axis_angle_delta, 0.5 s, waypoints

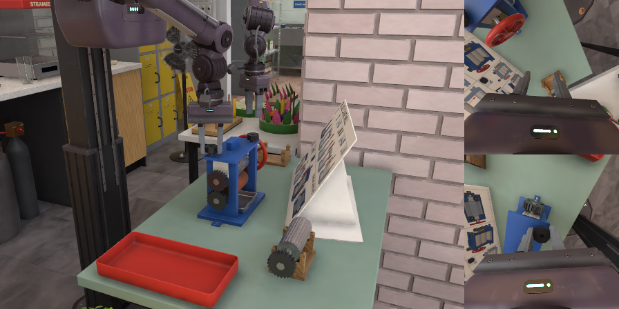R 387 -69 198, 0 0 -100, -88 -47 0, 32. L 361 243 222, 0 0 -100, -83 56 0, 47. Base. Camera 908 -932 552, -44 83 -35, 88 47 0

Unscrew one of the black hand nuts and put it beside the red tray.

right position: -0.2 0.0 0.0; rotation: 0.00 0.00 1.00 62.8; gripper: 0.0
left position: 0.0 0.0 0.0
base: 0.0 0.0 0.0
